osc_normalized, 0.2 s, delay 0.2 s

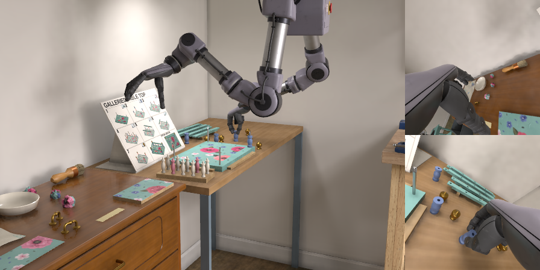R 350 -495 49, 0 0 -100, 87 -50 0, 13, tips 15 31 124, 21 58 125, 5 60 125, -11 40 59, -27 38 54. L 466 288 316, 12 34 -93, -88 -40 -26, 96, tips 15 12 123, 26 -105 124, 5 -106 125, -16 -106 122, -40 -102 103. Base. Camera -216 1869 604, 29 -93 -23, -96 -29 -1

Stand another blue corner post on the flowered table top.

[0.004, 0.008, 0.051, 0.000, 0.000, 0.000, 1.00, 0.000, 0.000, 0.000, 0.000, 0.000, 0.000, 0.000, 0.000, 0.000, 0.000, 0.000, 0.000, 0.000, 0.000, 0.000, 0.000, 0.000, 0.000, 0.000, 0.000, 0.000, -1.00, 0.000, 0.000, 0.000, 0.000, 0.000, 0.000, 0.000, 0.000, 0.000, 0.000, 0.000, 0.000, 0.000, 0.000, 0.000, 0.000, 0.000, 0.000]
